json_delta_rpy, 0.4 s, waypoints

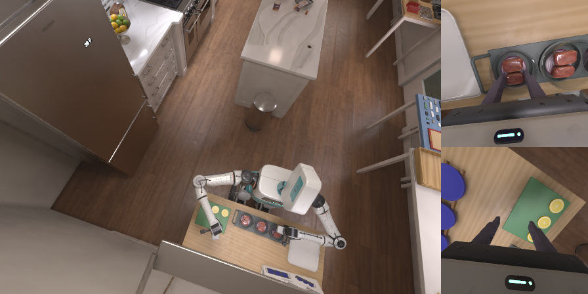R 410 -340 212, 0 0 -100, -94 -33 0, 80. L 286 161 119, 0 0 -100, -6 -100 0, 53. Base. Camera 397 -417 1704, -38 -4 -92, -28 96 8

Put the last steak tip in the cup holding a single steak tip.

{"right": {"position": {"x": -0.1, "y": 0.5, "z": 0.3}}, "left": {"position": {"x": -0.2, "y": 0.5, "z": -2.3}, "grip": 0.53}}
